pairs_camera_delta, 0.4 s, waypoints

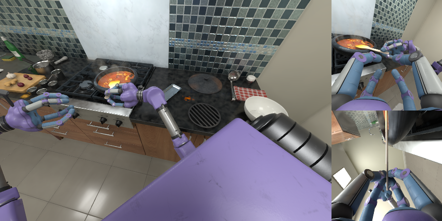R -314 -87 657, -97 -5 23, -9 98 -19, 6, tips 0 -11 179, 14 1 178, 1 14 178, -11 0 177. L -449 -26 540, 77 -39 50, 38 -36 -86, 50, tips 0 35 179, 34 0 179, 0 -34 179, -34 0 179. Camera 604, 0 -66 -76

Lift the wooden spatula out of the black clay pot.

R: position x=+0 y=+0 z=+0 rotation rx=-0.1 ry=+0.0 rz=+0.0 grip=+9 thumb thumb_x=+0 thumb_y=-5 thumb_z=+0 index index_x=+5 index_y=+0 index_z=+0 middle middle_x=+0 middle_y=+5 middle_z=+0 ring ring_x=-5 ring_y=+0 ring_z=+0 | L: position x=+0 y=+0 z=+0 grip=-1 thumb thumb_x=+0 thumb_y=+0 thumb_z=+0 index index_x=+0 index_y=+0 index_z=+0 middle middle_x=+0 middle_y=+0 middle_z=+0 ring ring_x=+0 ring_y=+0 ring_z=+0
